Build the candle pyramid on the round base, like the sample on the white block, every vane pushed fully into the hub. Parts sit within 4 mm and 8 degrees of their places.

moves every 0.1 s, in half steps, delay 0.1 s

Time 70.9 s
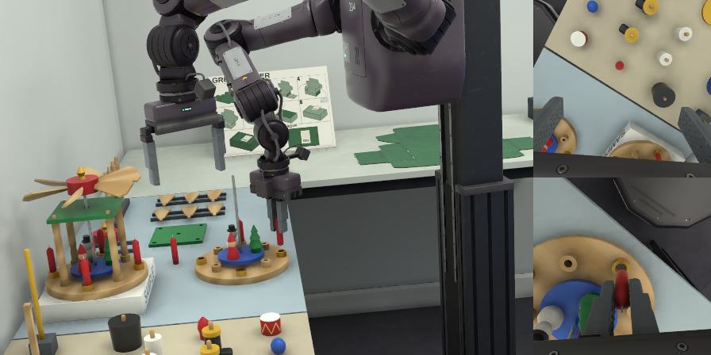C515 R494642665499600500573501432013e474544729 L460583575500600500414500449110e528496548

hold
hold
hold
hold
hold
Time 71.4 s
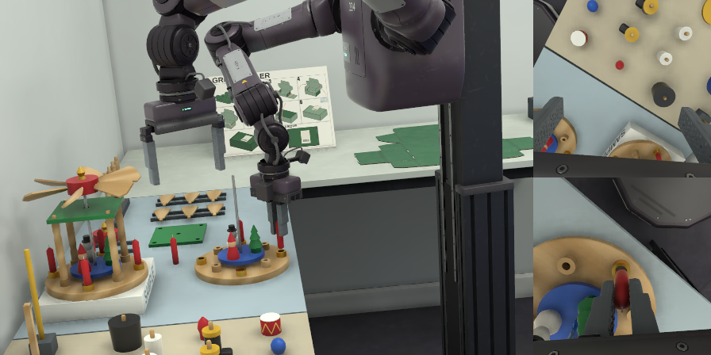C515 R494643665499600500573501432013e474544729 L460583575500600500414500449110e528496548

hold
R501500504
hold
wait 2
R502504501
R502508501
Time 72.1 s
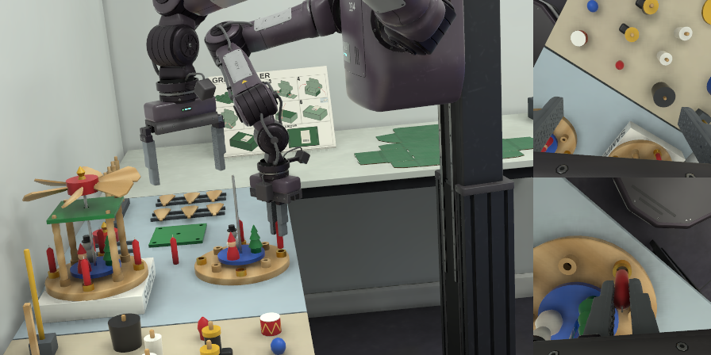C515 R494643665499600500573501432013e474545729 L460583575500600500414500449110e528496548

R501512503
R501514503
R502516501
R501514503
R501508503
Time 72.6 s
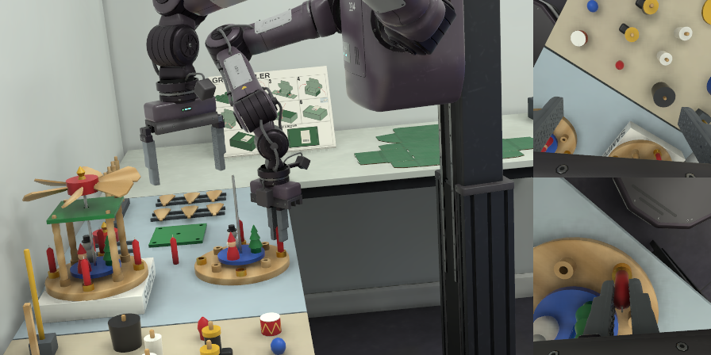C515 R494647665499600500573501432013e474547729 L460583575500600500414500449110e528496548

hold
hold
R502498501500500500523
hold
hold
hold
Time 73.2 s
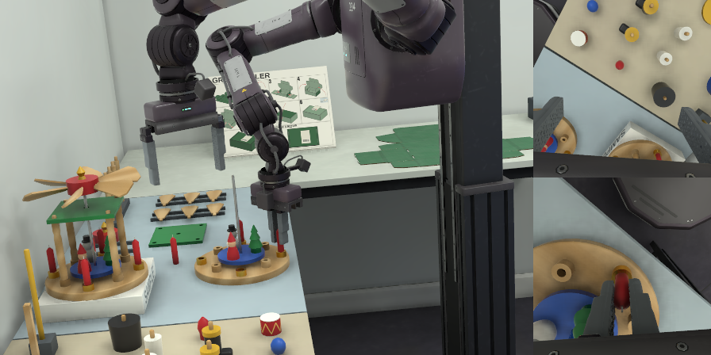C515 R494648665500600500573501432013e474547729 L460583575500600500414500449110e528496548

hold
hold
hold
hold
R501492503
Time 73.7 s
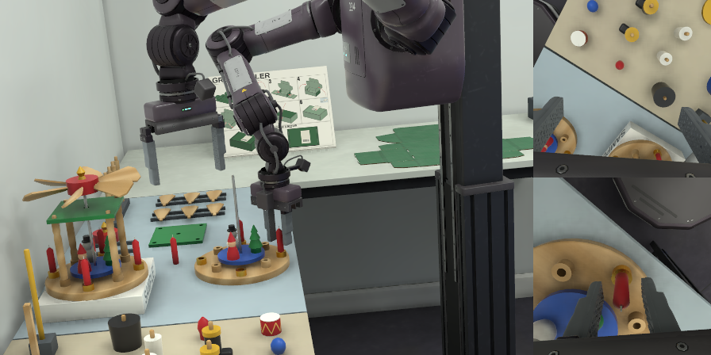C515 R494648665499600500573501432036e474547729 L460583575500600500414500449110e528496548

R501482503
R501464503
R499444504498502499500e496466511
R491430510498504499500e496456524
R477426520498506499500e498436533
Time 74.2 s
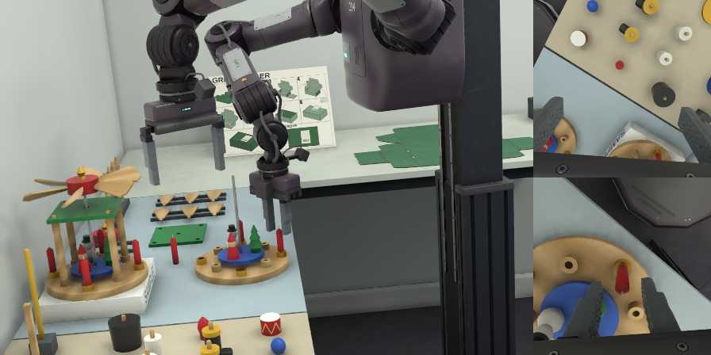C515 R493638665500600499572500431036e474540732 L460583575500600500414500449110e528496548

R460430533497506501500e506430546
R444440543497506501500e516444562
R429460544498506499500e521466559
R418478541498506499500e519478546
R410494532500504500500
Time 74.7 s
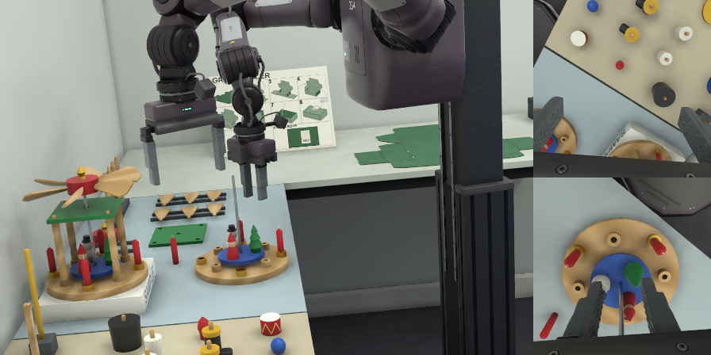C515 R478623675499600497568498427036e478526747 L460583575500600500414500449110e528496548

R407512523502504501500
R408526510503504499500
R407530502
R410536498502502501500
R413540495e480518445
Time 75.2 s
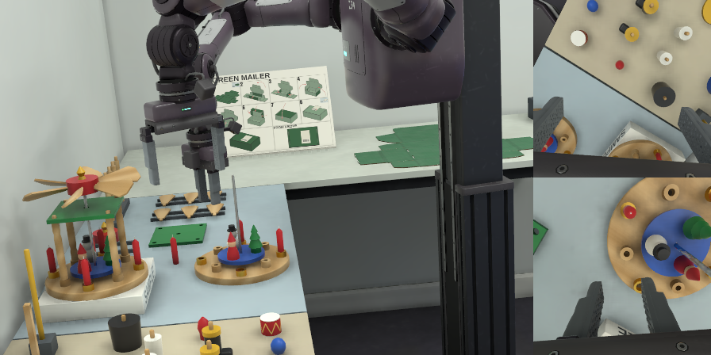C515 R451628679500600498566499425036e476529742 L460583575500600500414500449110e528495548

R421538491501504503500e483518442
R435532494502504501500e485520443
R459528497e491520457
R485526500e497524478
R500520500e499522489
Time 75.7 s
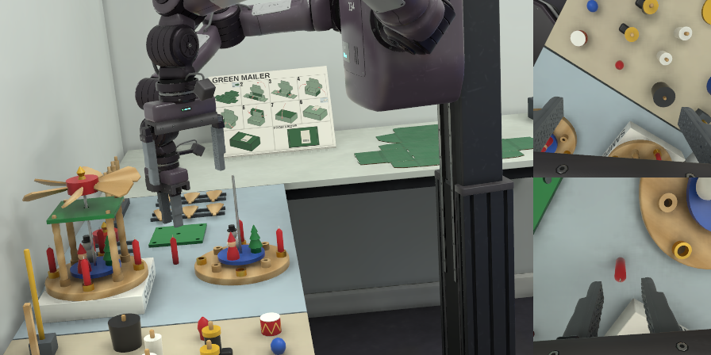C515 R434638677501600500564499423036e473534731 L460583575500600500414500449110e528496548

hold
hold
hold
hold
R501508503
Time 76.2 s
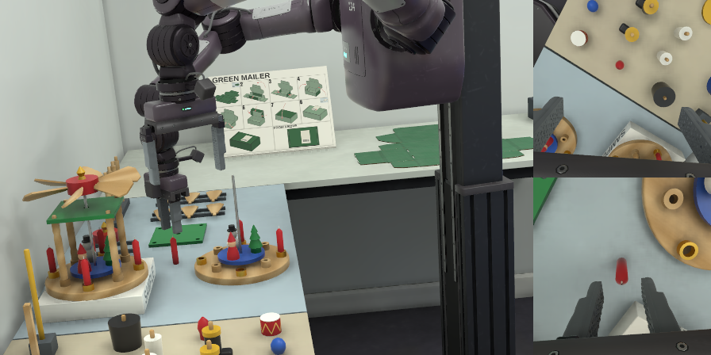C515 R434640677500600500564500423036e473536730 L460583575500600500414500449110e528496548

R501520503
R502530501500502500500
R502536501
R502534501
R501526503
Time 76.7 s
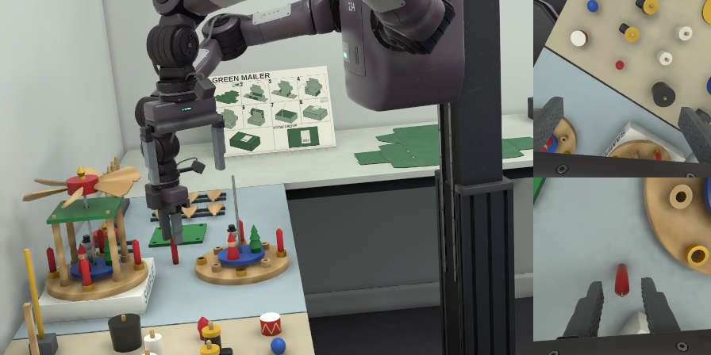C515 R434648677501600500563499423036e473541728 L460583575500600500414500449110e528496548

R501520503
R502514501499500502500
R502506501
hold
hold
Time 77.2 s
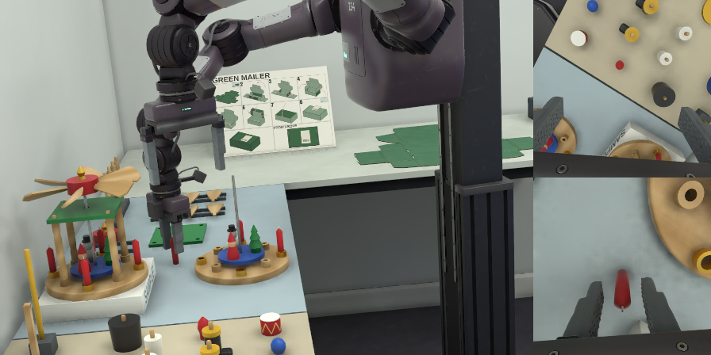C515 R434652677500600500563500423036e473543727 L460583575500600500414500449110e528496548

R504498501500500500464
hold
R501498503
hold
hold
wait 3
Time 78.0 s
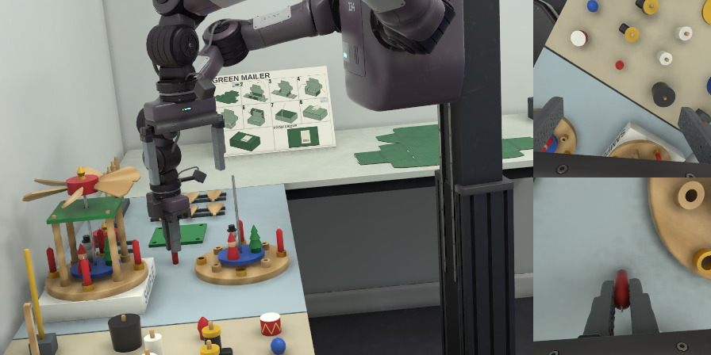C515 R434652677500600500563500423013e473543727 L460583575500600500414500449110e528496548

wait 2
R505486497500498500500
R512470489500496500500
R529454469499494497500
R548444448499494497500e495470488
R559444435499494497500
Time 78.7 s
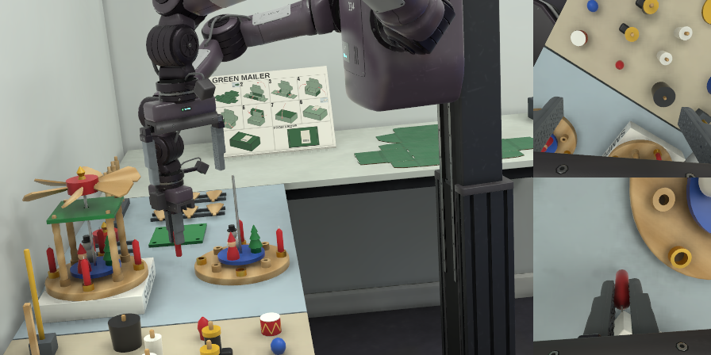C515 R439643670501600499566499425013e473538727 L460583575500600500414500449110e528496548

R565452428501494498500
R571468424501494498500
R574484425503494499500
R582502434502494501500
R587512444499494502500e501514452
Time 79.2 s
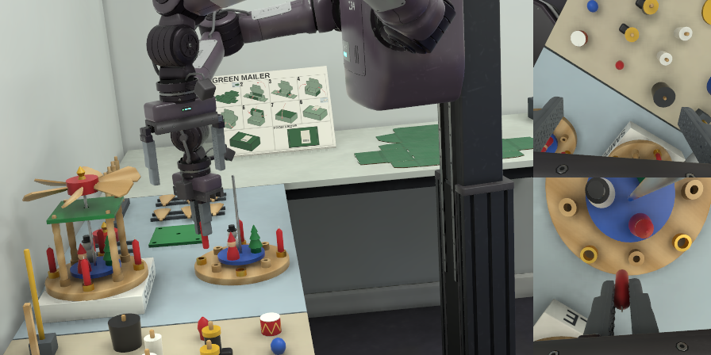C515 R459636650502600501571499429013e472537716 L460583575500600500414500449110e528496548

R579518458
R564522470497496501500
R537524484
R513524498
R501514503499500502500
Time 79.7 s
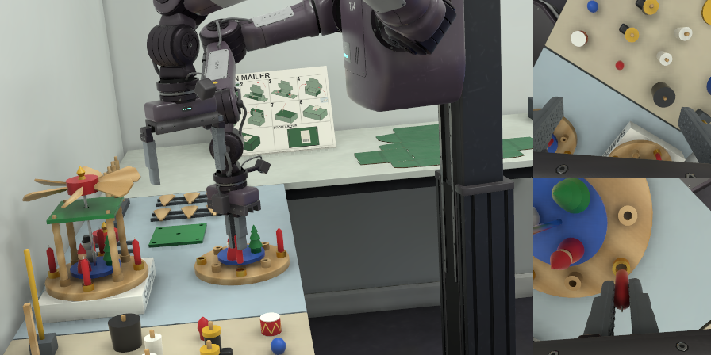C515 R473642642501600500573499431013e472542710 L460583575500600500414500449110e528496548

hold
hold
hold
R501504503
R501510504
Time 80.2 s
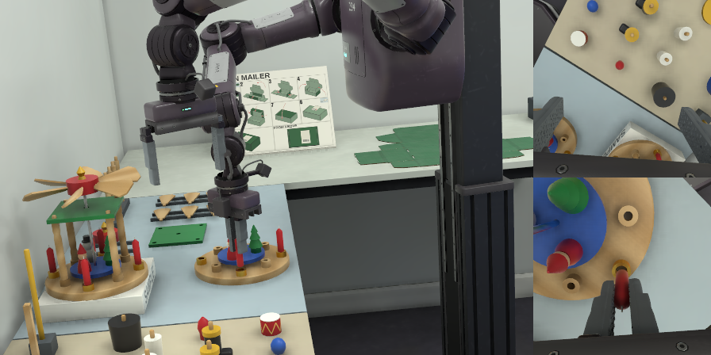C515 R473643642500600500573500431013e473542710 L460583575500600500414500449110e528496548

R501514504
R501514503
R502514501
R501514503
hold
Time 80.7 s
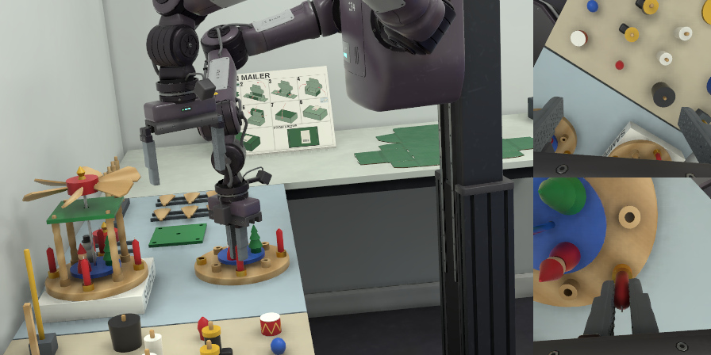C515 R473647643500600500573500431013e473545709 L460583575500600500414500449110e528496548

R501500503500500500500
hold
hold
R502498501500500500523
hold
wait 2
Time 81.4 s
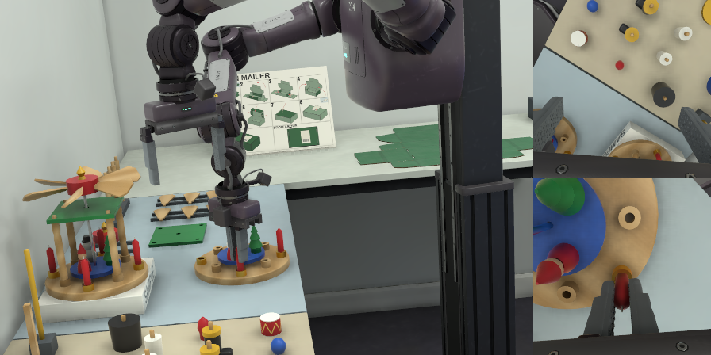C515 R473648642500600500573500431013e473545709 L460583575500600500414500449110e528496548

hold
hold
hold
hold
R501494503
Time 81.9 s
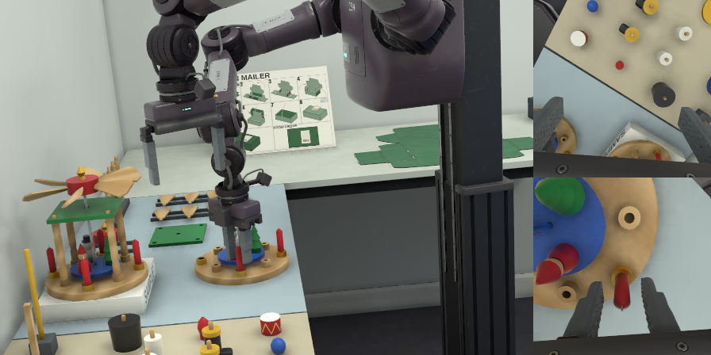C515 R473648642500600500573500431036e473545709 L460583575500600500414500449110e528496548

R501484503
R501468503
R503452503e494472504
R497448501e494468504
R490452499498500499500e496474507
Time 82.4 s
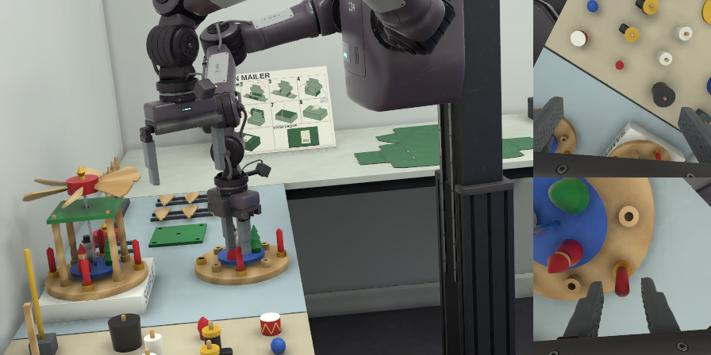C515 R473640642500600500573500431036e472539710 L460583575500600500414500449110e528496548

R476464496
R452480493
R448492492502500501500
R462498494
R480498498
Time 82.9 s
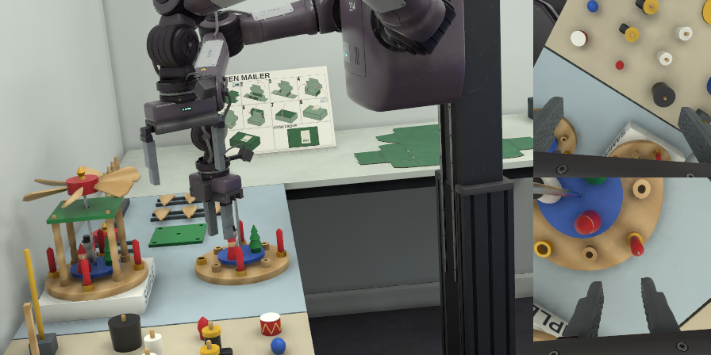C515 R462633640500600500573500431036e472536708 L460583575500600500414500449110e528496548

R493498502
hold
hold
hold
hold
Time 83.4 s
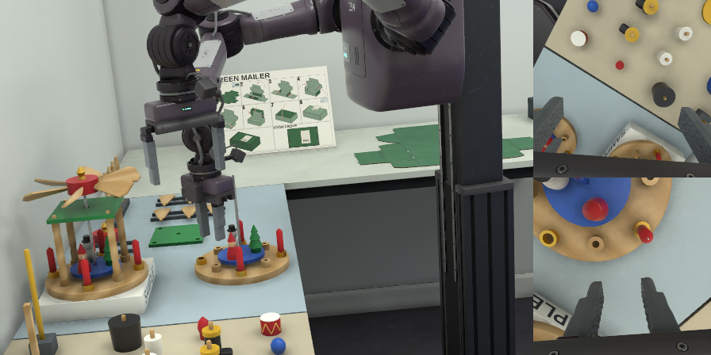C515 R460633640500600500573500431036e472536708 L460583575500600500414500449110e528496548

R502498501
B505493496
B514482489
B524471482
B530462477
B533457474
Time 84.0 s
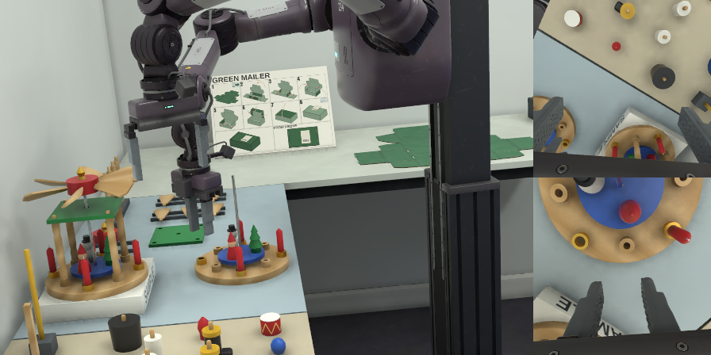C515 R448633655500600500569500428036e463536723 L445583591500600500412500453110e510496562

B534457474
B531461476
B524469481
B515480487
B506491494
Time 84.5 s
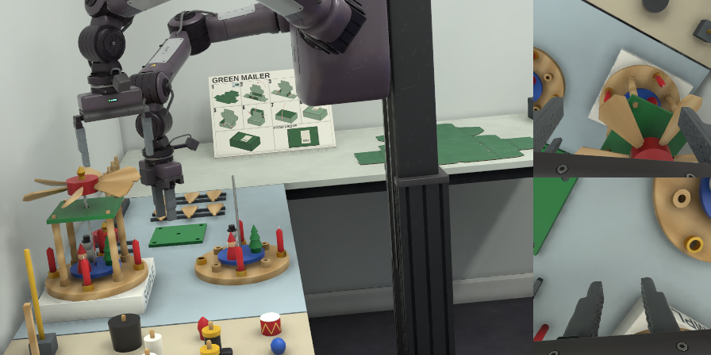C515 R430633684500600499563499422036e451536749 L421583620500600500408500461110e486496583

hold
hold
hold
hold
hold
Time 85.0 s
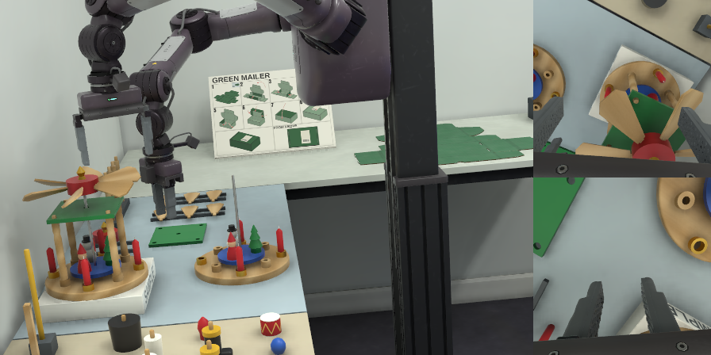C515 R431633683500600500563500422036e451536749 L422583618500600500408500461110e485496583

hold
hold
hold
hold
R487500506499496504500
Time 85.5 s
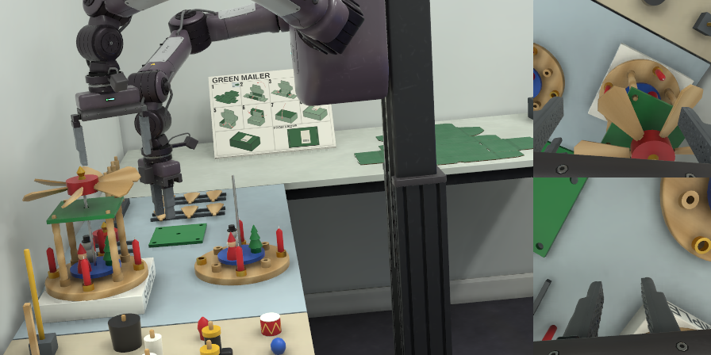C515 R430633683500600500563500422036e451536749 L421583619500600500408500461110e485496583

R467502512496492505500
R439502518493488510500
R415504521489482515500
R404504524487482515500
R400504524487484513500e500500506
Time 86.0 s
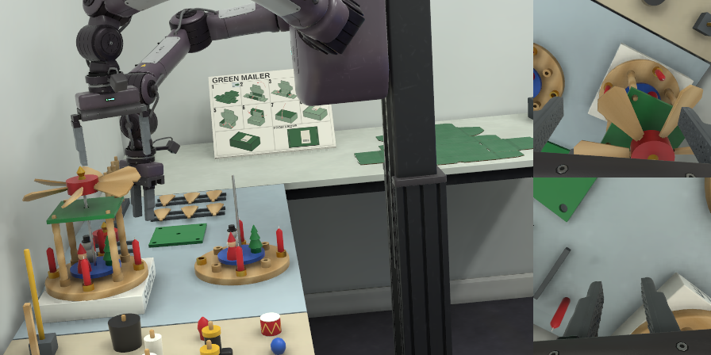C515 R412634688490599492572501431036e451536754 L421583619500600500408500461110e485496584

R400504524488484511500e500498494
R404504524489486509500
R420504520489486507500
R441506515490488505500
R467512506494494504500
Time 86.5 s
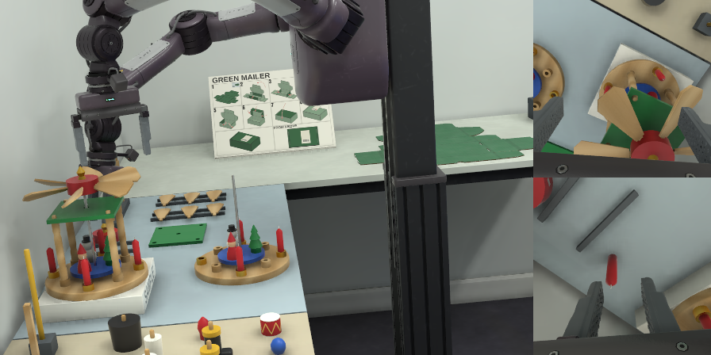C515 R387636693486597480581500442036e451538751 L421583619500600500408500461110e485496583

R492520499
R503512499
R503502499500500500500
hold
R503498503
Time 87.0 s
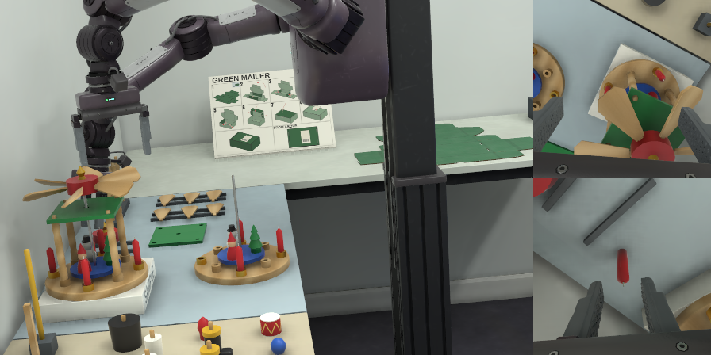C515 R385639692485597479582500442036e451540748 L421583619500600500408500461110e485496583

hold
hold
R505498504
R504498506
hold
